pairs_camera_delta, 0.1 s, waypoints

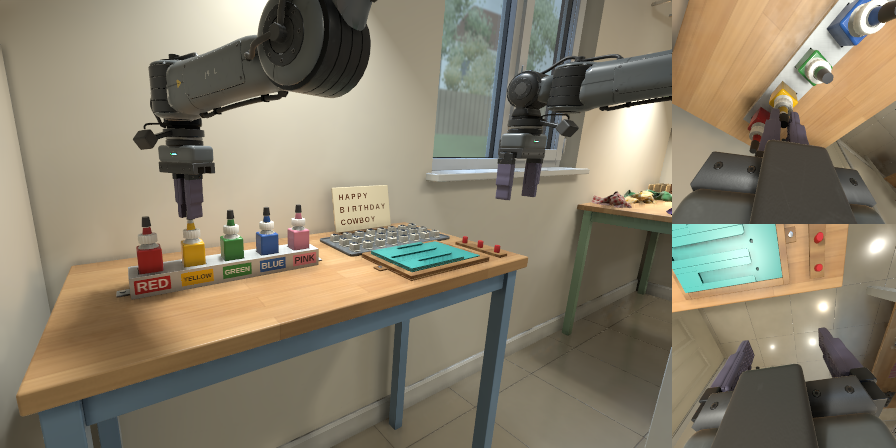R 393 -69 732, -2 97 22, 83 -11 55, 94. L -280 -25 646, -2 98 22, 88 12 -46, 14. Base. Camera 269, 2 -97 -22

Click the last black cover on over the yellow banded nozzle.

R: position x=+0 y=+0 z=+0 | L: position x=-1 y=+15 z=+3 rotation rx=+0.1 ry=+0.0 rz=+0.0 grip=-6 | base forward=-1 left=+0 turn_left=+0.1
